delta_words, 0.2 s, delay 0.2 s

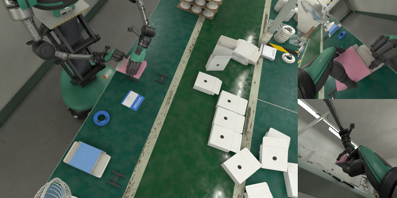R -78 978 850, 91 18 -38, 17 -98 -7, 7, tips 15 31 124, 16 62 125, 6 44 75, -9 40 66, -21 39 60. L -30 953 780, -7 100 -2, 48 5 88, 96, tips 15 16 120, 21 -113 121, 4 -110 123, -12 -107 121, -28 -104 102. Base. Camera 1039, 5 86 50, 100 -6 0

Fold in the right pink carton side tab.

R right 15 near 7 open 1t500500500i500501500m500500499r499500500l499500499 L right 0t498495501i500507503m501502501r501506501l500500500 B500500500
